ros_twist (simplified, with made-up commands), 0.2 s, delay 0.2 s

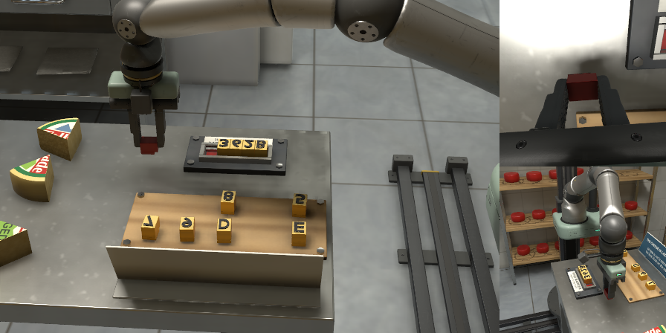R 726 -58 927, 0 0 -100, -100 -4 0, 29. Camera 470 1041 1683, 6 -80 -59, -100 -7 -1

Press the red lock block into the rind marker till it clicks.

twist: {linear: {x: -0.098, y: -0.037, z: 0.001}, angular: {x: 0.00, y: -0.01, z: 1.50}}
gripper: {position: 0.020}
